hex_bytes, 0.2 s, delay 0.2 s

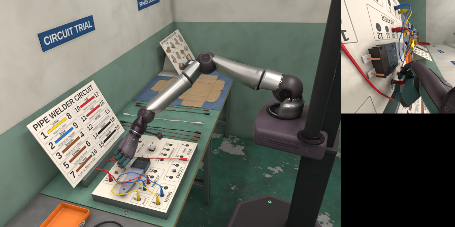R -267 756 904, -64 77 0, -1 -1 -100, 6, tips 18 32 106, 18 62 107, 7 43 70, -10 40 61, -21 39 56. Base. Camera 1591, -3 50 87, 100 7 0

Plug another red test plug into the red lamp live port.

7E78067D98639A18D3E178008008007F47FF7FD80080080080080480C8027FF80F800800800
